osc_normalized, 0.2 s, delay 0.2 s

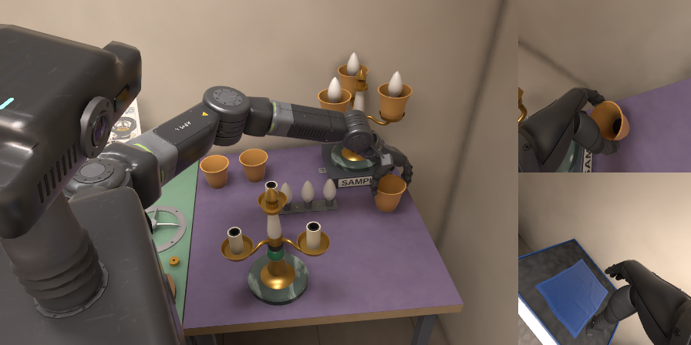R 340 -518 510, 0 0 -100, 100 0 0, 96, tips 15 -12 123, 21 106 124, 4 106 125, -13 107 122, -28 104 102. L 653 364 75, 0 0 -100, -100 0 0, 72, tips 15 -4 125, 24 -91 125, 6 -90 125, -9 -41 61, -21 -40 55. Base. Camera 91 -308 811, 24 74 -62, 93 -37 -8

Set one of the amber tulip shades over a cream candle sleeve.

[0.002, 0.000, -0.001, 0.000, 0.000, 0.000, -1.00, 0.000, 0.000, 0.000, 0.000, 0.000, 0.000, 0.000, 0.000, 0.000, 0.000, 0.000, 0.000, 0.000, 0.000, 0.000, -0.167, -0.091, 0.186, 0.003, 0.005, -0.149, -0.20, 0.000, 0.000, 0.000, 0.002, -0.006, 0.005, 0.000, 0.000, 0.000, 0.000, -0.003, -0.006, -0.003, 0.001, -0.010, 0.000, 0.000, 0.000]
